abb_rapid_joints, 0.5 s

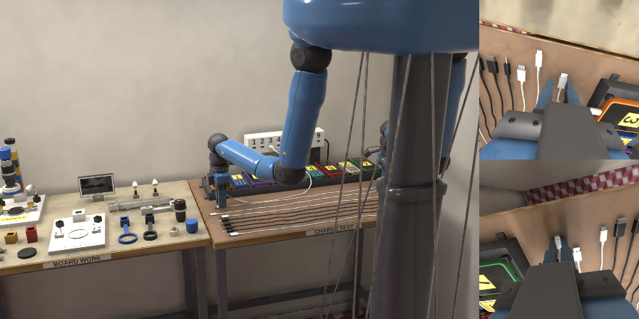R joints 6 -3 102 0 -98 85, 414 -251 832, 0 0 -100, -100 1 0, 11. L joints 31 5 95 0 -101 60, 412 414 846, -1 0 -100, 100 2 -1, 26. Torso joints 744. Base. Camera -1218 745 1608, 91 -23 -34, -25 -97 -3
T_ROB_R: MoveAbsJ [5.9,-3.4,102.1,-0.2,-98.5,84.9], vmax, fine, tool0;
T_ROB_R: g_MoveTo 10.8;
T_ROB_L: MoveAbsJ [30.8,5.2,94.8,-0.1,-100.6,60.2], vmax, fine, tool0;
T_ROB_L: g_MoveTo 25.8;
Set_torso [744.3];
Set_base [0.0,0.0,0.0];

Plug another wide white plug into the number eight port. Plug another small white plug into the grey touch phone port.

T_ROB_R: MoveAbsJ [5.7,-3.2,101.9,-0.3,-98.5,85.1], vmax, fine, tool0;
T_ROB_R: g_MoveTo 0.0;
T_ROB_L: MoveAbsJ [31.0,5.1,92.3,0.0,-97.7,60.1], vmax, fine, tool0;
Set_base [0.0,0.2,0.0];
